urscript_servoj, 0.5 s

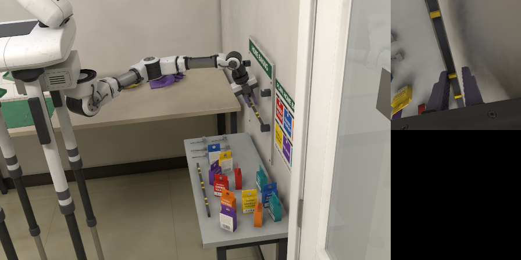R joints -47 92 87 66 -84 -74 71, 939 152 265, 35 -1 -94, 94 -2 35, 20. Torso joints 676. Base. Camera 506 -1520 1093, 9 87 -48, 99 -14 -7
servoj([-0.8216, 1.6016, 1.5108, 1.1577, -1.4642, -1.2992, 1.2416])
rq_move(209)
set_torso([0.676])
set_base([0.000, 0.000, 0.0000])

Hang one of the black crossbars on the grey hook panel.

servoj([-0.8608, 1.5855, 1.5077, 1.2278, -1.4109, -1.2270, 1.2013])
